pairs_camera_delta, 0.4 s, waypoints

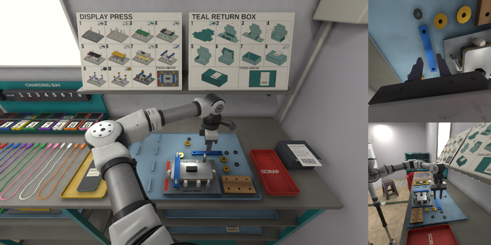R 109 108 678, 0 79 62, 0 62 -79, 34. Base. Head 0 38. Camera 562, 0 -79 -62

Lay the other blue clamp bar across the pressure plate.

position x=+1 y=+29 z=+23 rotation rx=+0.0 ry=-0.1 rz=-0.1 | base forward=+0 left=+0 turn_left=+0.0
